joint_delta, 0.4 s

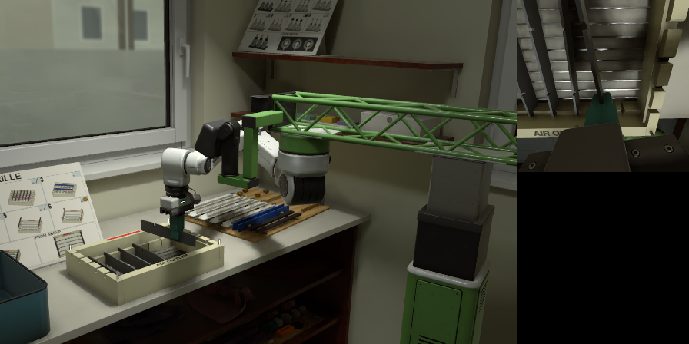R joints 38 101 -87 142 100 -83 105, 662 150 104, 0 0 -100, -3 -100 0, 3. Torso joints 265. Base. Camera -322 1280 678, 51 -82 -25, -84 -54 3

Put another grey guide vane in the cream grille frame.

R497486472502470506514497 B500500500
